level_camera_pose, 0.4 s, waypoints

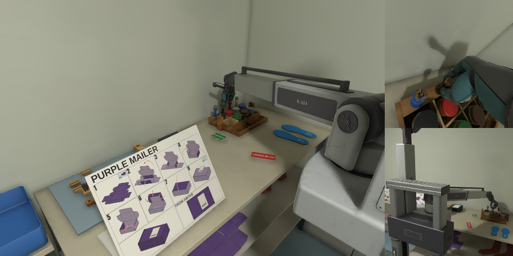R 177 578 1413, -15 99 3, 18 0 98, 19, tips 15 29 122, 24 63 123, 6 62 122, -8 29 65, -17 31 57. Base. Camera 675, -1 46 89, 100 2 0
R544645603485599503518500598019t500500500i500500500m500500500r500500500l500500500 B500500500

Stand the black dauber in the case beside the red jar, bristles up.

R544645603485599503517499599021t500499500i500501500m500501500r500500499l499500500
